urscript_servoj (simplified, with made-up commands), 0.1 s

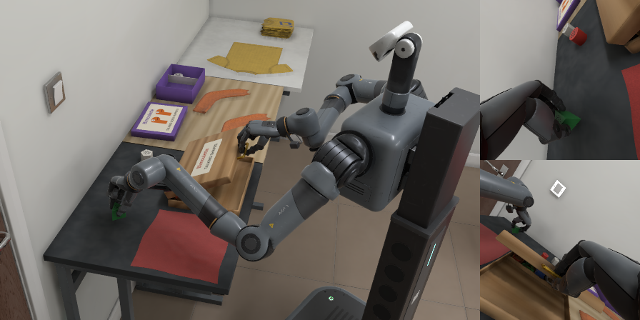R joints 62 38 -82 131 0 -76 85, 447 118 161, 39 22 -89, 78 44 45, 2, tips 17 35 124, 24 53 125, 6 54 124, -13 41 65. L joints 14 39 7 92 33 -65 -31, 622 503 55, 18 39 -90, -92 39 -1, 22, tips 17 -23 124, 25 -66 125, 6 -58 125, -14 -43 56. Torso joints 586. Base. Camera -396 1210 1102, 50 -64 -58, -76 -65 5
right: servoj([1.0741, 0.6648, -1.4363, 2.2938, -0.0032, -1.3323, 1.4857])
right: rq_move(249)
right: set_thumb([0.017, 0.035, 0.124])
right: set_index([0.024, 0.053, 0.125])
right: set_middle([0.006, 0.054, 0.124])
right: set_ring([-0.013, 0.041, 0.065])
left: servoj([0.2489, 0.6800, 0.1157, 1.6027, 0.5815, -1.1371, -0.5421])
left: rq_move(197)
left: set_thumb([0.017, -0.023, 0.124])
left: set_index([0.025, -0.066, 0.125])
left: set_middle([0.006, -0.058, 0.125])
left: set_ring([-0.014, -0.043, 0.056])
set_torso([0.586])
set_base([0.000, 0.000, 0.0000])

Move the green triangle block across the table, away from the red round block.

right: servoj([1.0745, 0.6646, -1.4362, 2.2942, -0.0031, -1.3333, 1.4858])
right: rq_move(255)
right: set_thumb([0.017, 0.036, 0.123])
right: set_index([0.024, 0.052, 0.124])
left: servoj([0.2258, 0.6709, 0.1177, 1.6055, 0.5482, -1.1313, -0.5123])
left: rq_move(236)
left: set_thumb([0.017, -0.036, 0.121])
left: set_index([0.025, -0.059, 0.123])
left: set_middle([0.006, -0.051, 0.122])
left: set_ring([-0.013, -0.042, 0.057])
